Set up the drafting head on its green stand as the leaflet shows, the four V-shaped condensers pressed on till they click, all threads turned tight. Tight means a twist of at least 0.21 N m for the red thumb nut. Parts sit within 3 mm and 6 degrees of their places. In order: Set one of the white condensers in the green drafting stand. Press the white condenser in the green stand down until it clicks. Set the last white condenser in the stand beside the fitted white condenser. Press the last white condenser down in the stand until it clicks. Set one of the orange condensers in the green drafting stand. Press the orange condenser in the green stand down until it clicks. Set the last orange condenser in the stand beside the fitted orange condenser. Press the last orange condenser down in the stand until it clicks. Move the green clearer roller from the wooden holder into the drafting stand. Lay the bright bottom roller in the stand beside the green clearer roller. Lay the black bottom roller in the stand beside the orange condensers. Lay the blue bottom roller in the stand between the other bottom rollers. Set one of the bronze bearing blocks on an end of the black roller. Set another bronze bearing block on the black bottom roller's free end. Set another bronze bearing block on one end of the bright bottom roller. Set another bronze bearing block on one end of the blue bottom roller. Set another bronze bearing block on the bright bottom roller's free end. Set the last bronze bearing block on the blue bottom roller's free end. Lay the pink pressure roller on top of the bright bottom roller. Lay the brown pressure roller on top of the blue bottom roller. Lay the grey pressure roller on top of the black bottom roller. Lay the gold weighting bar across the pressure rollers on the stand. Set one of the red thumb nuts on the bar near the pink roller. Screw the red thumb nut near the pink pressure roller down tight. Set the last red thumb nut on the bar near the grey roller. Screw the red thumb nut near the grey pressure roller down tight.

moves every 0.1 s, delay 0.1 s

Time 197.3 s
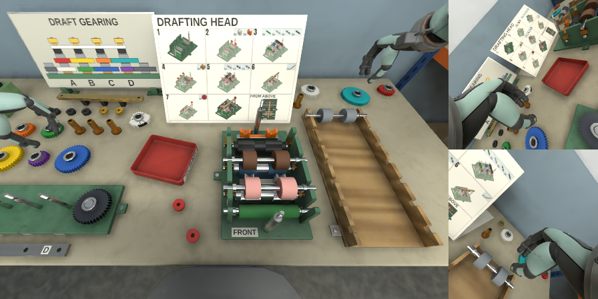C556 R590567355500600499501501600022t512522604i518557606m504557605e618558272 L413567306501600500457500410027t513480604i518441605m503441606e368524219 E500542

hold
hold
hold
hold
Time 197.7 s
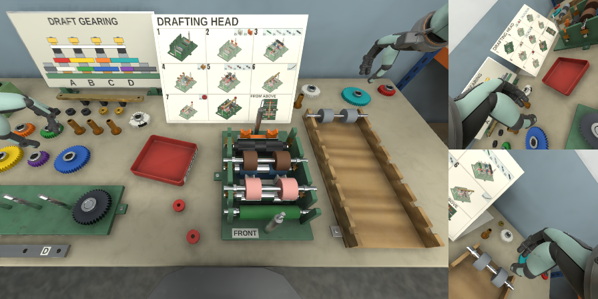C556 R590567355500600500501500600022t512522604i518557606m504557605e618558273 L413567306500600500457500410027t513480604i518441605m503441606e368524219 E500542

R501498502t500499500i499501500m500501500
R502500505
R503518504
R502538502501499500500
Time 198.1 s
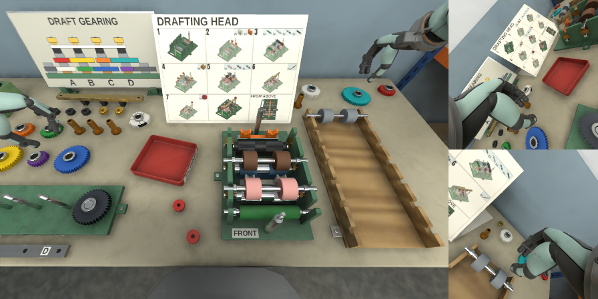C556 R591570356500600499501501600024t512521604i517558606m504558605e618560273 L413567306501600500457500410027t513480604i518441605m503441606e368524219 E500542

R501548500
R501547500
R500537499
R500524499
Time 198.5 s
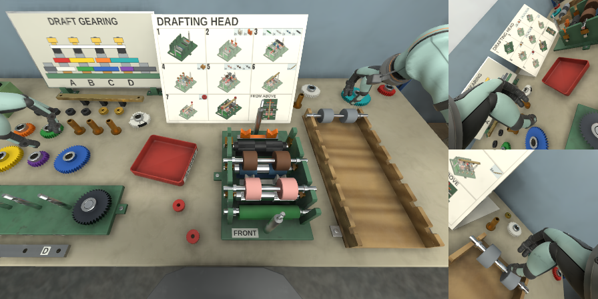C556 R591590357500600500500500600024t512521604i517558606m504558605e617570268 L413567306500600500457500409027t513480604i518441605m503441606e368524219 E500542

R500512499
hold
hold
hold
R500511500
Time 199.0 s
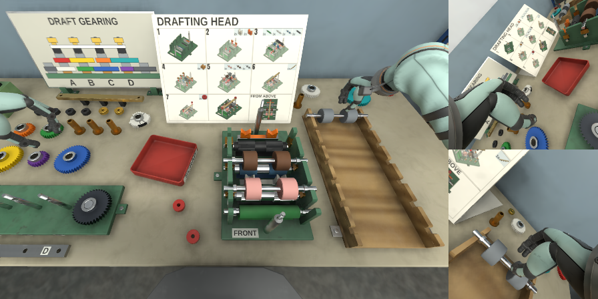C556 R591594357500600500500500600024t512521604i517558606m504558605e617572268 L413567306501600500457500409027t513480604i518441605m503441606e368524219 E500542

R500523501500501500500
R500526500e493517498
R500521499
R500512499
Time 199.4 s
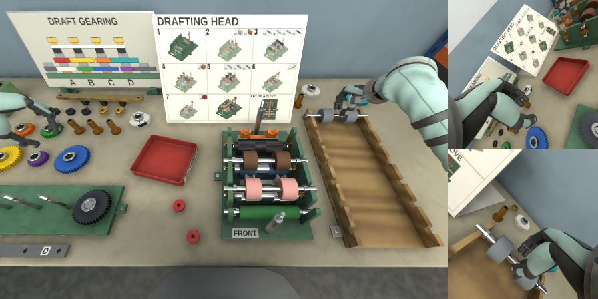C556 R591603357500600500500500600024t512521604i517558606m504558605e615578266 L413567306501600500457500409027t513480604i518441605m503441606e368524219 E500542

hold
hold
hold
Rt501505500i500494500m500495500
hold
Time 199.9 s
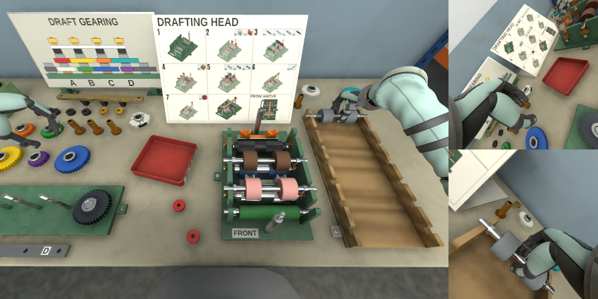C556 R591606357500600500500500600022t512522604i517557606m504557605e615579266 L413567306501600500457500409027t513480604i518441605m503441606e368524219 E500542

Ri500493500m500495500
Rt500504500i500493499m500495500
Rt500503500i500493499m500495500
Rt500504500i500498500m500495500
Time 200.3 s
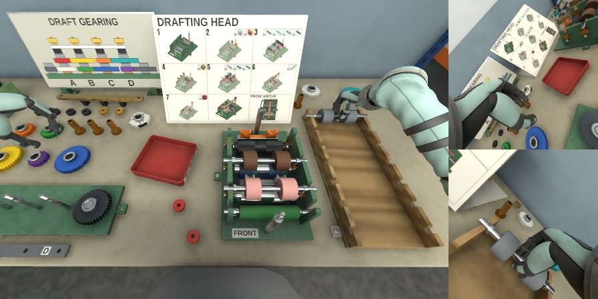C556 R591605357500600500500500600010t513527604i517549606m504550605e615579266 L413567306501600500457500410027t513480604i518441605m503441606e368524219 E500542

Rt499500500
Rt500505498i500495498m500499499
Rt501511496i500491496m500497497
Rt502516494i500488495m500495497
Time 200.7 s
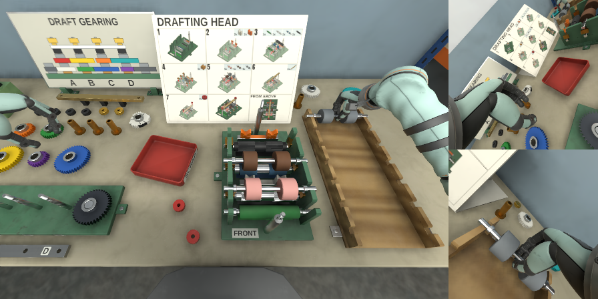C556 R591606357500600500500500600008t513528604i518548605m504549605e615579266 L413567306501600500457500410027t513480604i518441605m503441606e368524219 E500542

R500493498
R500483498i499489496
R497469497
R493456495t501514495
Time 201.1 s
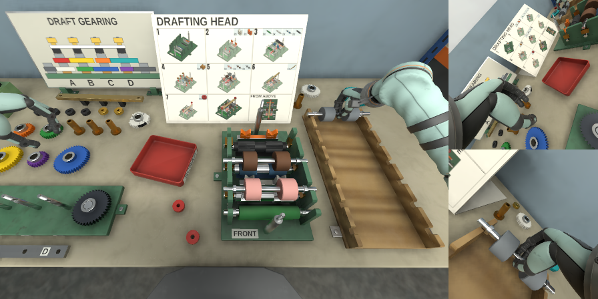C556 R590599357500600500501500600007t513529604i518548605m504549605e616575266 L413567305500600500457500409027t513480604i518441605m503441606e368524219 E500542

R489448494
R486444493
R481448490
R472455485
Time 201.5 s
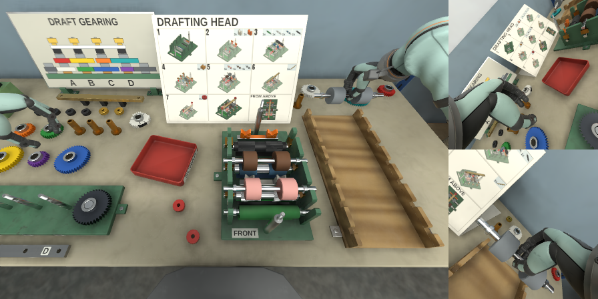C556 R584578354500600500501500600007t513529604i518548605m504549605e617564271 L413567306500600500457500410027t513480604i518441605m503441606e368524219 E500542

R462466480
R455479477e493487513
R450489475e490493515
R449495474e488493516
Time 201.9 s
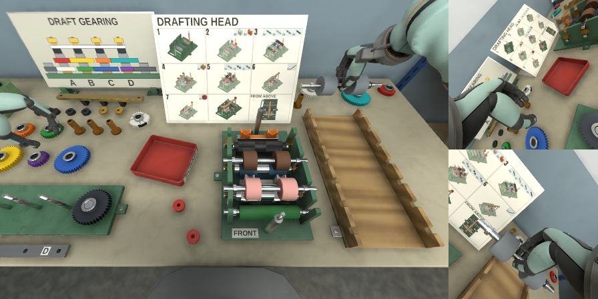C556 R565568345500600500501500600007t513529604i518548605m504549605e615557276 L413567305500600500457500409027t513480604i518441605m503441606e368524219 E500542

R449498474e486491517
R450498474e482489520
R449500473e478490522
R450503474e475490523
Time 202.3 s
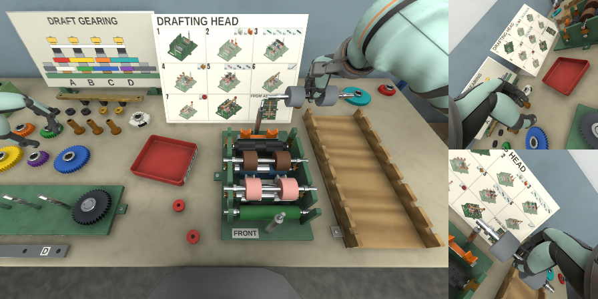C556 R543569333500600500501500600007t513529604i518548605m504549605e608552284 L413567305500600500457500409027t513480604i518441605m503441606e368524219 E500542

R455512476e474497521
R462524480
R472528485
R482525489
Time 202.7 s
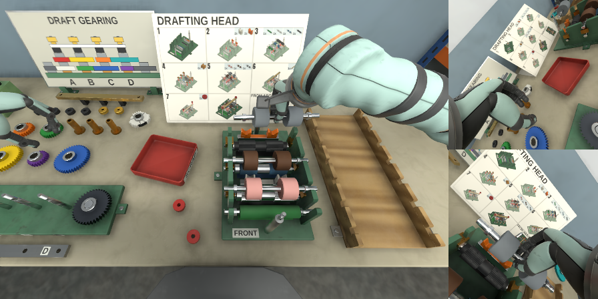C556 R526578325501600500501500600007t513529604i518548605m504549605e598554292 L413567305501600500457500409027t513480604i518441605m503441606e369524219 E500542

R491516493
Rt503514495
hold
R501497499
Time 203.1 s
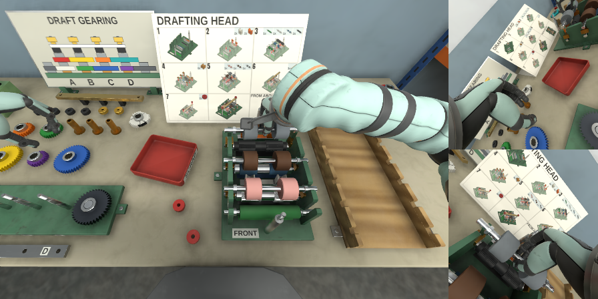C556 R524583324500600500500500600007t513529604i518548605m504549605e596556292 L413567305501600500457500409027t513480604i518441605m503441606e369524219 E500542

hold
R501500499500501500500
R501503500499503499500
R500504500500503498500
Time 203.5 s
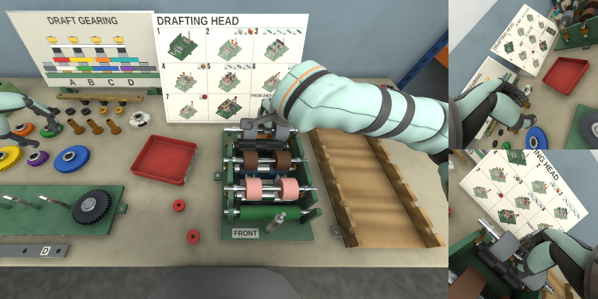C556 R524584324501600499503501600007t513529604i518548605m504549605e596556293 L413567305501600500457500409027t513480604i518441605m503441606e368524219 E500542

R500504500
R501504499500500500500
R501504499
R501505498e498511498
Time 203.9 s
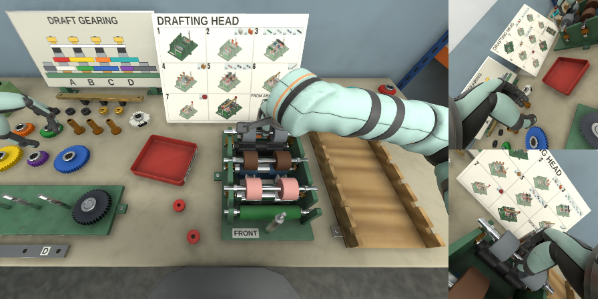C556 R524587324502600499504500600007t513529604i518548605m504549605e595558292 L413567305501600500457500410027t513480604i518441605m503441606e369524219 E500542

R501506498
R501506499
R501505499
R500503499
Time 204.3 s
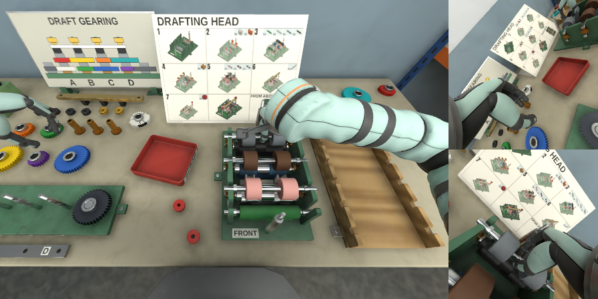C556 R524591324502600499504500600007t513529604i518548605m504549605e595562292 L413567305501600500457500410027t513480604i518441605m503441606e369524219 E500542

hold
hold
R501499499t502511497i499492497m500496499 Lt500503501i500497500m501497500
Rt501504499i500497499m500499499
Rt500499500i500501500m500501500 Lt500503500
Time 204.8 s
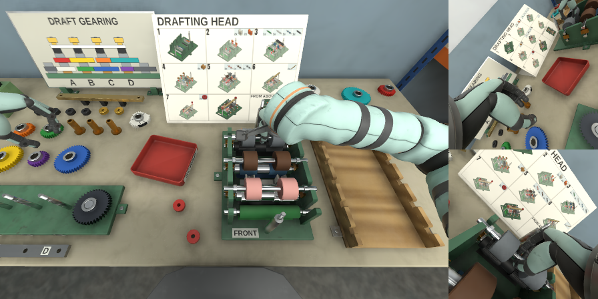C556 R524592324502600500504500600007t513528604i518548605m503549605e595563292 L413567306501600500457500410030t513481604i518439606m503439606e369524219 E500542

Rt500499500i500502500m500502500 Lm500499500
Rt500498500i500502500m500502500
Rt500498500i500502500m500503500
Rt500495500i500506500m500505500
Rt500496500i500506500m500505500
